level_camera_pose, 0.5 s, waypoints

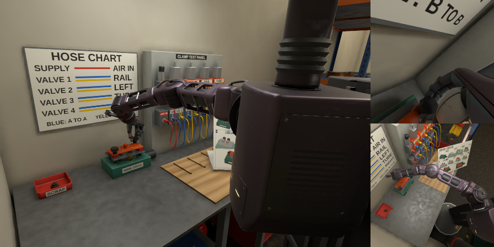R -226 373 924, 0 100 0, 43 0 90, 24, tips 12 20 104, 20 57 105, 6 58 105, -8 33 49, -18 33 45. Base. Camera 497, 1 30 95, 100 -4 0
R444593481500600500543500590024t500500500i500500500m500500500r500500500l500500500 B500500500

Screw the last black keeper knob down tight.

R444593481500600500495500600034t500494500i500506500m500506501r500500501l500500501
